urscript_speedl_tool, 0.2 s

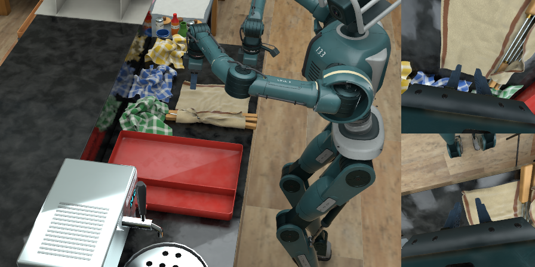R 189 1296 1736, -1 100 -1, -15 -1 -99, 33. L -11 1290 1696, -9 100 0, -6 -1 -100, 31. Base. Camera 1359, 1 67 74, 100 -1 0

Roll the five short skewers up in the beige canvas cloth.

speedl(in_tool([-0.011, -0.002, 0.013, 0.00, 0.00, 0.00]), a=5) # right
rq_move(178) # right
speedl(in_tool([-0.062, -0.135, 0.027, 0.00, -0.07, -0.08]), a=5) # left
rq_move(182) # left
set_base([0.000, 0.000, 0.00])
